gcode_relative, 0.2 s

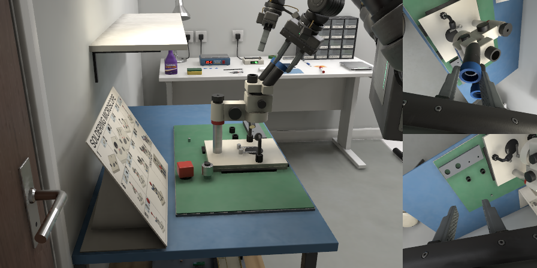R 493 -311 1103, 24 18 -95, -12 98 15, 42. L 393 -60 1102, 49 -14 -86, 83 -23 51, 34. Camera 304 1162 1360, 25 -89 -37, -96 -27 -1

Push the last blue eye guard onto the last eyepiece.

T2 G91 G1 X1.4 Y0.5 Z-2.0 A0.0 B0.0 C0.0 S24.4
